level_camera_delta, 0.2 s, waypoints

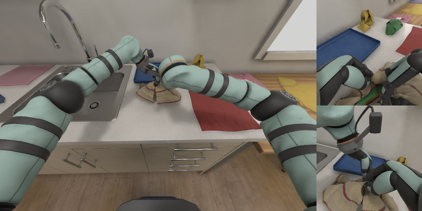R -9 283 405, -43 85 29, 33 -15 93, 0, tips 11 40 102, 19 44 105, 3 46 105. L 5 320 454, 37 81 -46, -41 -30 -86, 0, tips 6 -42 101, 17 -38 103, 4 -49 107. Base. Head 0 35. Camera 1293, 0 73 68, 100 0 0

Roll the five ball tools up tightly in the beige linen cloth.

R500498503500500500500t505523487i497482490m501490495 L499500500t508493498i500501499m500508496 B500500500
